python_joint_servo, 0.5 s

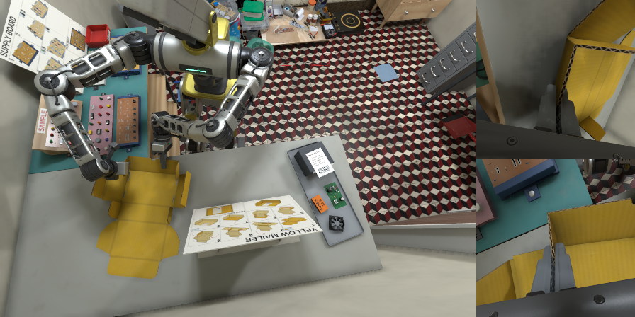R joints 101 42 -118 84 107 -90 31, 439 -277 67, -32 -10 -94, -12 99 -7, 2. L joints 86 -17 -115 92 44 -90 33, 402 -127 29, 72 4 -69, 69 3 73, 2. Torso joints 405. Base. Camera 626 207 935, -32 -2 -95, -14 99 3
right.servo_j([1.762, 0.739, -2.051, 1.471, 1.875, -1.565, 0.541])
right.gripper.move(0.002)
left.servo_j([1.504, -0.303, -2.013, 1.606, 0.764, -1.563, 0.584])
left.gripper.move(0.002)
torso.move(0.405)
base.move(0.000, 0.000, 0.000)

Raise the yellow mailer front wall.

right.servo_j([1.759, 0.733, -2.051, 1.459, 1.881, -1.576, 0.535])
right.gripper.move(0.022)
left.servo_j([1.504, -0.302, -2.015, 1.606, 0.762, -1.560, 0.588])
left.gripper.move(0.000)
